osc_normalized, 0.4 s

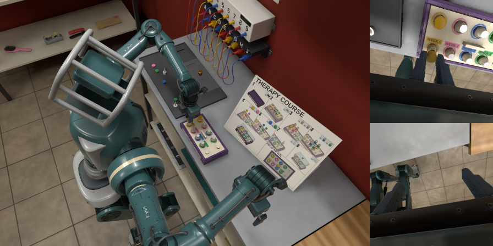R 321 -453 1048, 0 0 -100, 0 -100 0, 110. L 368 31 891, 0 1 -100, 2 -100 -1, 19. Base. Camera 20 -622 1937, 25 50 -83, 89 -45 0

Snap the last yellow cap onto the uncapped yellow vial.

[0.000, 0.000, 0.000, 0.000, 0.000, 0.000, -1.00, 0.001, -0.008, -0.019, -0.006, -0.001, -0.007, 0.82, 0.000, 0.000, 0.000]
